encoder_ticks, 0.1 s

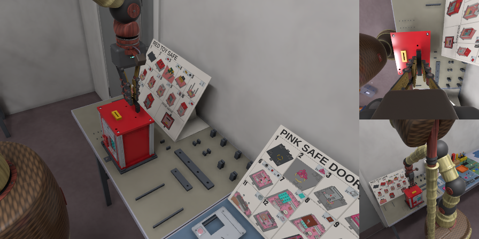R joints -7 -8 37 100 0 50 -83, 491 53 1051, 0 -1 -100, 100 0 0, 12. Torso joints 233. Base. Camera 207 -564 1514, 48 60 -63, 81 -58 7
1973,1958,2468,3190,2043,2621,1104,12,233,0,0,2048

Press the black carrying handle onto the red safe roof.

1963,1966,2481,3196,2053,2596,1108,0,233,0,0,2048
